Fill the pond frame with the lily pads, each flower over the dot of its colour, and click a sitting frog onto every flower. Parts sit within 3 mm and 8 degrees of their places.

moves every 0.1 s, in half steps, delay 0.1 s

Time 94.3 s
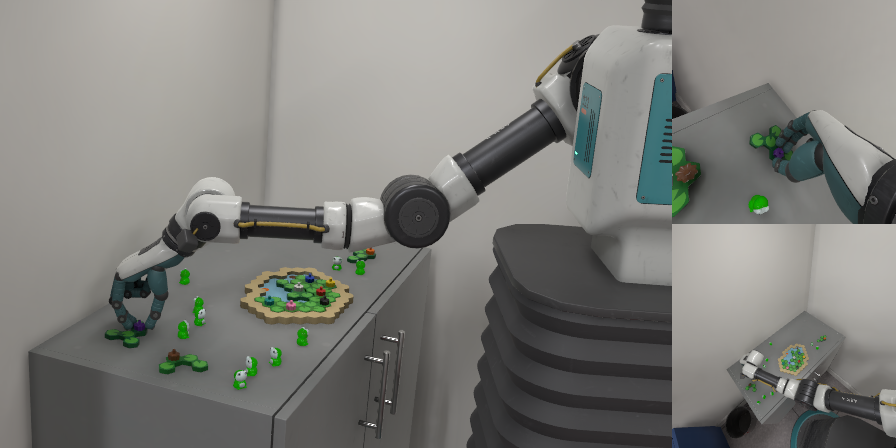C518 R434648563500600500400500501015t515533625i524563625m506561626r490540566l479539560e537592555

Rt500501499i500495500
R503502497t500504498i500499499m500498499
Rt501509497i499498498m500497498r500500498l500500499
Rt501514496i499497499m500496498r500500497l501500497
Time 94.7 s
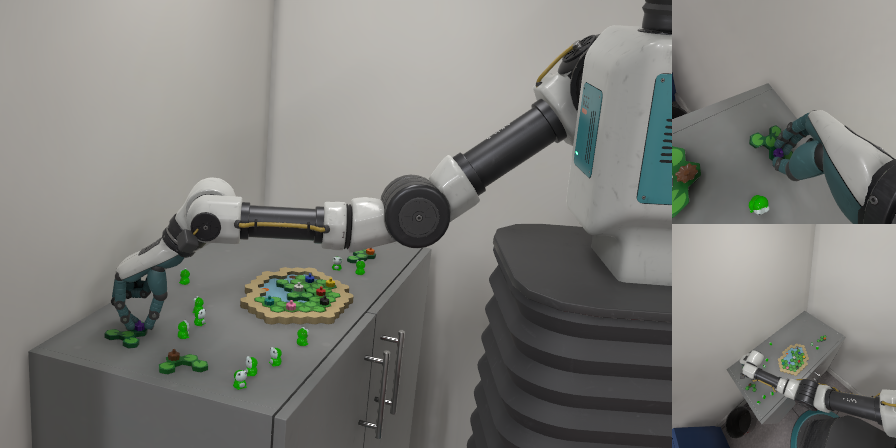C518 R434648563500600500400500501011t515533625i524560626m506557626r490540566l479539560e537592555

Rt501514496i499496499m500496498
R506490500500502500500r500500497l501501497
R508476506500506500500t501512496i499495498m500495498r500500497l501500498
R518456521500520500500l500500498
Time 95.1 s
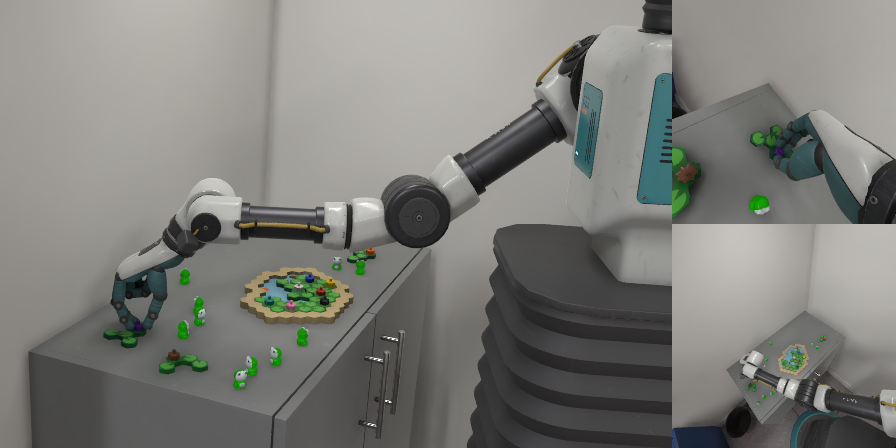C518 R434648563500600500400500501009t515536624i524561625m506558625r490540563l479539557e537593555

R531446539500536500500t500511497i499494498r500500497l500500498
R549454556500554500500
R558470563500564500500t500510497r500501497l500501498
R566486567502572499500
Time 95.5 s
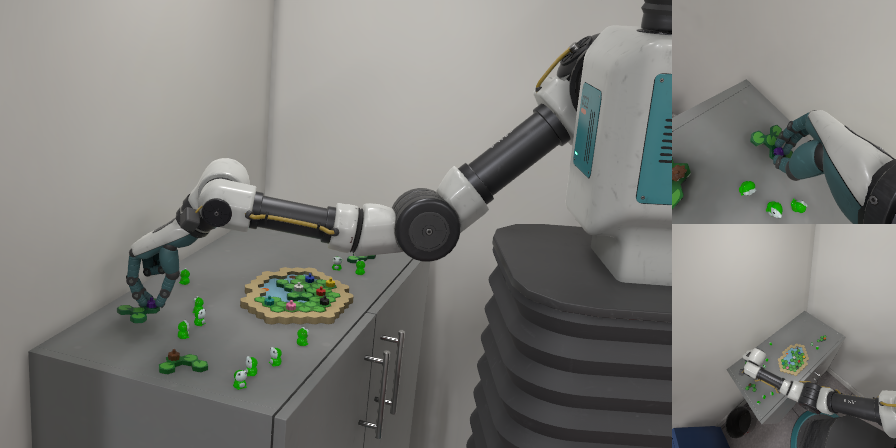C518 R440640570499600499403499523009t515536624i524561625m506558625r490540560l479540554e543598555

R568494563502572499500
R570498559500572500500r499501498l500501498
R574498555500572500500
R577498549500572497500
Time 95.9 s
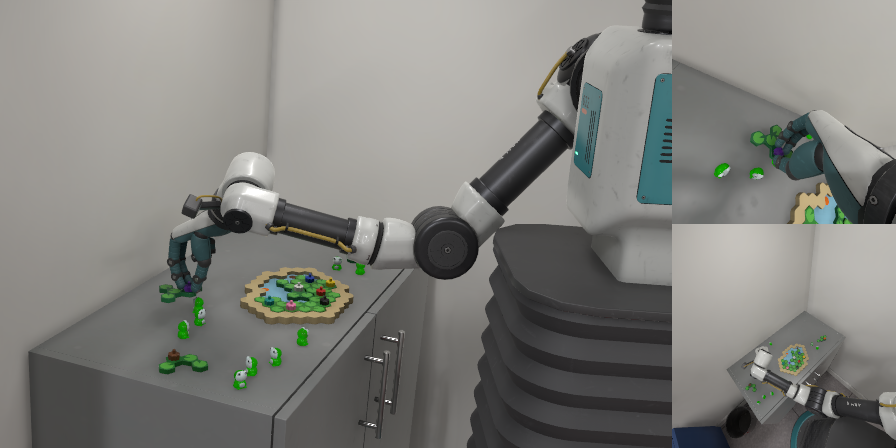C518 R453638583499600500426500567009t515536624i524561625m506558625r490541557l479541552e550605555

R581498544500572497500
R584496541502572499500r500502499
R587498536502572499500
R589498532500572497500
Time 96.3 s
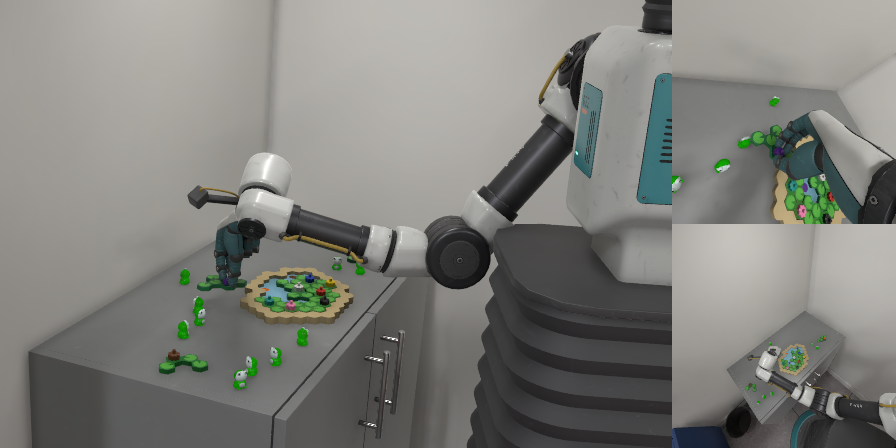C518 R469638593499600499466500594009t515536624i524561625m506558625r490542556l478541551e555608557

R589498526499570498500
R580500518502560499500
R567506513502550499500
R543514507500532497500
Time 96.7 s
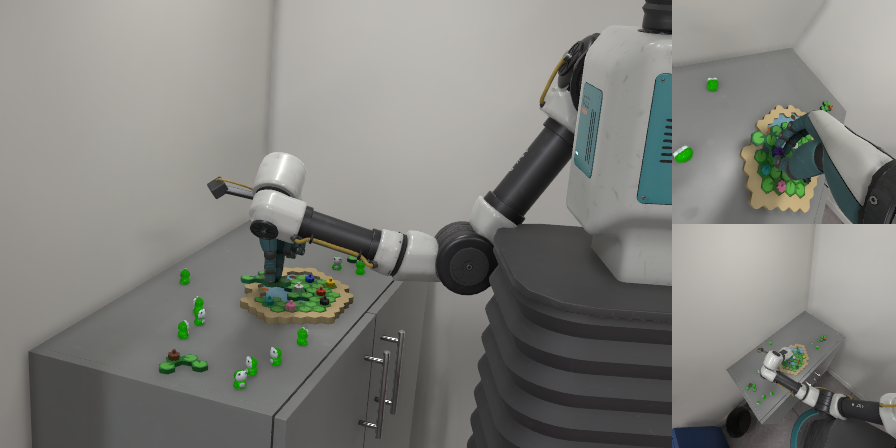C518 R485639598499600500512501599009t515536624i524561625m506558625r490543556l478541551e559611559

R523518502499516498500
R509514498
hold
hold
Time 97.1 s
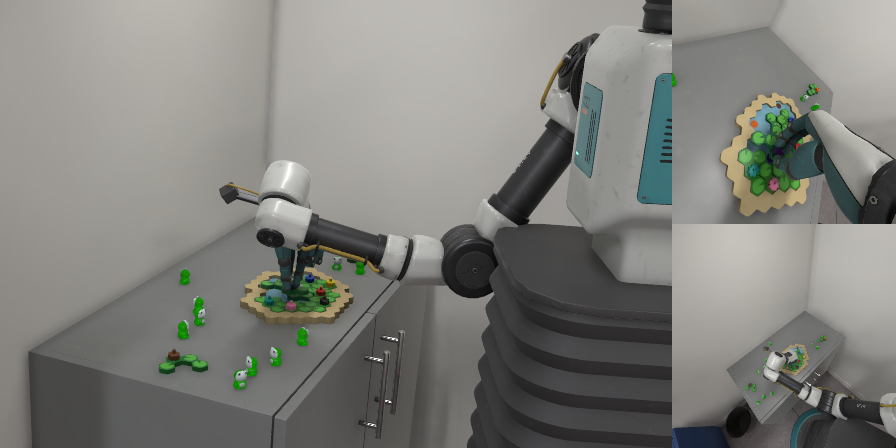C518 R491642599500600500527501596009t515536624i524561625m506558625r490543556l478541551e561612560

hold
hold
R502496499
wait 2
R502498496502498499500
R502500493505494496500
R502504490505492493500
R502508493
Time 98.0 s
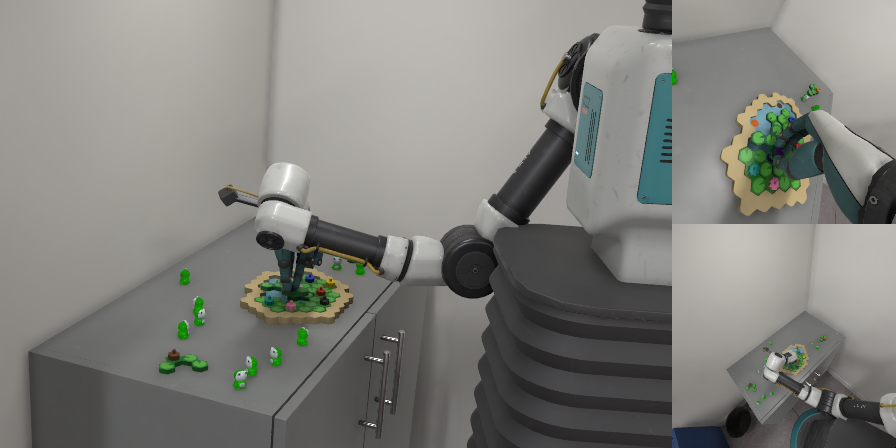C518 R491642599501600501525499597009t515536624i524561625m506558625r490543556l478541551e561612559

R500508497502498499500
R502510499
R503508500
R503508497
